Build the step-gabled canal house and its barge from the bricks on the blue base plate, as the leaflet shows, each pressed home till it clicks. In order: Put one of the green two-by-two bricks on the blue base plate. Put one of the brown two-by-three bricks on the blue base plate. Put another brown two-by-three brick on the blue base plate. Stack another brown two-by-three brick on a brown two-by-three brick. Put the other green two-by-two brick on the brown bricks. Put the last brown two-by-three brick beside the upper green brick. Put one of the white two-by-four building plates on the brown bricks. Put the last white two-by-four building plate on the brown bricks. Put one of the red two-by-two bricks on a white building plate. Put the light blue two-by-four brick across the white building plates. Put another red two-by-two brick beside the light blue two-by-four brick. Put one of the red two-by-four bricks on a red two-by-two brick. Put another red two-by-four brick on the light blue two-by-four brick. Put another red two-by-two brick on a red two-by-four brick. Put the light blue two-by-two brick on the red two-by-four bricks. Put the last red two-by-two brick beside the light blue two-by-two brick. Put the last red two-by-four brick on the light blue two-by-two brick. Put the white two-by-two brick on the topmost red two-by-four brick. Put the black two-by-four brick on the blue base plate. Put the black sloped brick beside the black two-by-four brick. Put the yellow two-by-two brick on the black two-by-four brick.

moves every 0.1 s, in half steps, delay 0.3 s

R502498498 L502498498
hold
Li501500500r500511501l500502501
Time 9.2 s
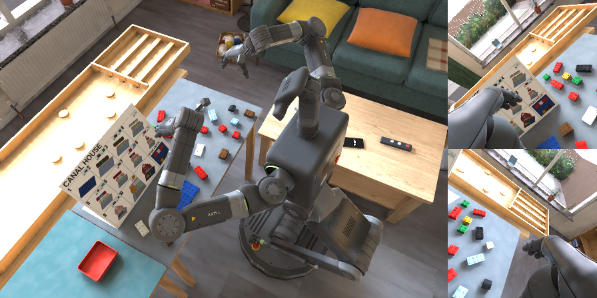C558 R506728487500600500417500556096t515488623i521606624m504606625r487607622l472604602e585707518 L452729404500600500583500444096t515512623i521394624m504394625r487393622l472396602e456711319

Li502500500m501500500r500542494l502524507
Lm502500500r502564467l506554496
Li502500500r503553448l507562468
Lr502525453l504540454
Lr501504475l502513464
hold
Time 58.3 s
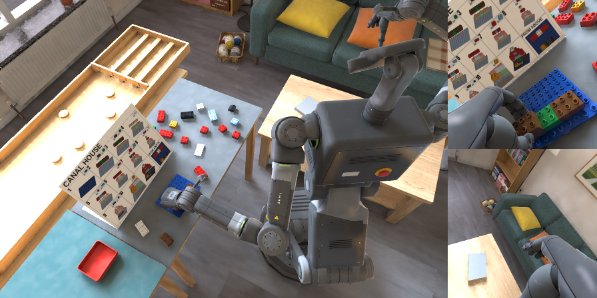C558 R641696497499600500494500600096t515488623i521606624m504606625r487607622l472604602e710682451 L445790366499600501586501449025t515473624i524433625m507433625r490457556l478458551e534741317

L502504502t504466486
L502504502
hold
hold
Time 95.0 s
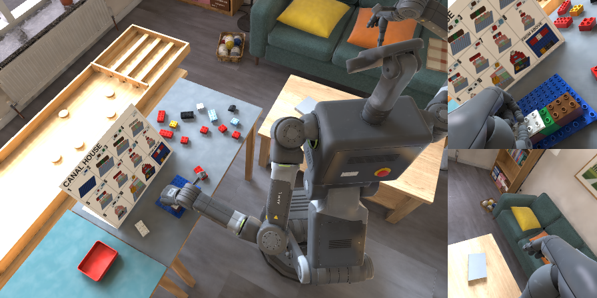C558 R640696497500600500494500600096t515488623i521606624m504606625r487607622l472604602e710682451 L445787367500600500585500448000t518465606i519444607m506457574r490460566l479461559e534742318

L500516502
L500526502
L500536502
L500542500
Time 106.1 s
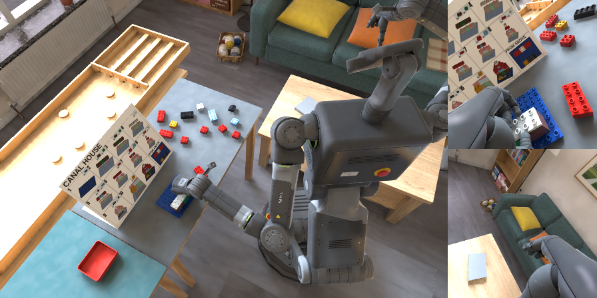C558 R640696497500600500494500600096t515488623i521606624m504606625r487607622l472604602e710682451 L454790380502600506585502448016t517475607i517433608m506456564r490458558l478459552e538746321

L500498500
L500504500
L500506502
L500506502
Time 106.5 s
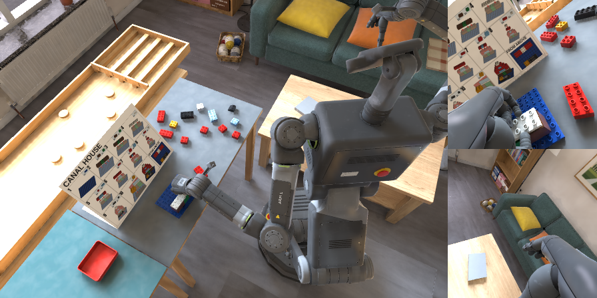C558 R640696497500600500494500600096t515488623i521606624m504606625r487607622l472604602e710682451 L454789380502600506585502448016t517475607i517433608m506456564r490458558l478459552e538746321

hold
L500504502
hold
hold
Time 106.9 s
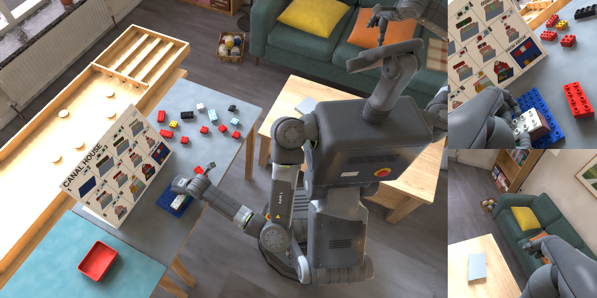C558 R640696497500600500494500600096t515488623i521606624m504606625r487607622l472604602e710682451 L454790380502600506585502448016t516475607i517433607m506456564r490458558l478459552e538746321

L500498502
L502494502
L502492502500498500500
L502494502500496500500
L502498502
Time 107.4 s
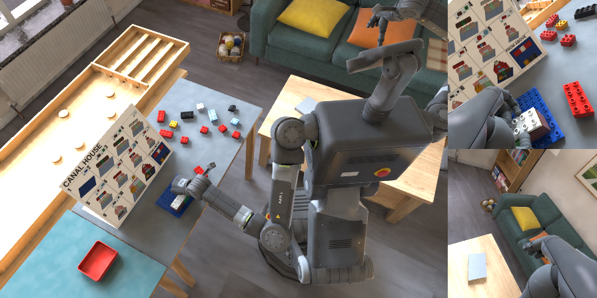C558 R640696497500600500494500600096t515488623i521606624m504606625r487607622l472604602e710682451 L454790380502600506585502448016t516475606i517433607m506456564r490458558l478459552e538746321

L502502502
L502506502
L500508502
hold
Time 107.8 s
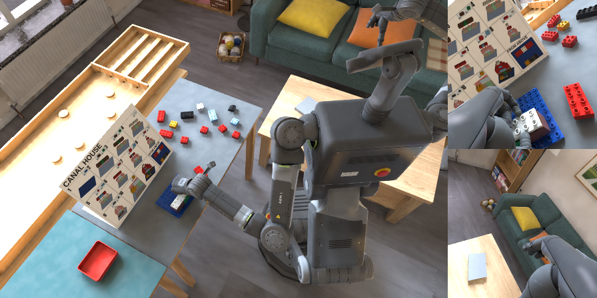C558 R640696497500600500494500600096t515488623i521606624m504606625r487607622l472604602e710682451 L454789380502600507586502449016t516475607i517433607m506456564r490458558l478459552e538746321

hold
L500502502
hold
Li500504499
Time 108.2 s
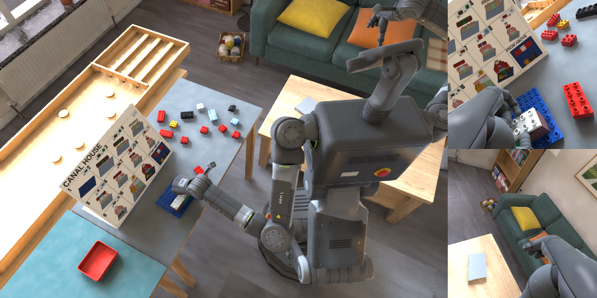C558 R640696497500600500494500600096t515488623i521606624m504606625r487607622l472604602e710682451 L454790380502600506586502449016t516475607i517433607m506456564r490458558l478459552e538747321

L500500502t500499500i500501500
L500498502t500501500i500499500
Lt500502500
L500498502t500503500i500498500
L500494502t500503500i500497500
L500486502t500503500i500497500
L500482502494500501500t500501500i500497500m500501504r500501503l500501502
L498480502487500504500i499498500m500500506r500501504
L498486502489500504500m500501507l500501505
